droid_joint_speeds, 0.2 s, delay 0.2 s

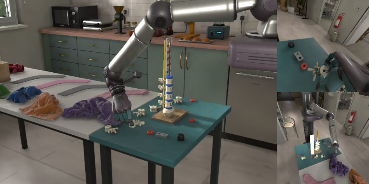R joints -17 96 -27 46 -122 -85 46, 507 124 38, -30 -12 -95, -51 86 6, 17, tips 17 24 107, 17 68 108, 7 45 63, -10 42 56, -22 42 51. Torso joints 792. Base. Camera -64 1127 561, 45 -83 -32, -88 -47 -1

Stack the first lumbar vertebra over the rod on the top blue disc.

[0.15, -0.39, 0.24, 0.92, 0.76, 0.57, -0.01, 0.98, 0.000, 0.000, 0.000, 0.000, 0.000, 0.000, 0.000, 0.000, 0.000, 0.000, 0.000, 0.000, 0.000, 0.000, 0.000, 0.000, 0.000, 0.000, 0.00]
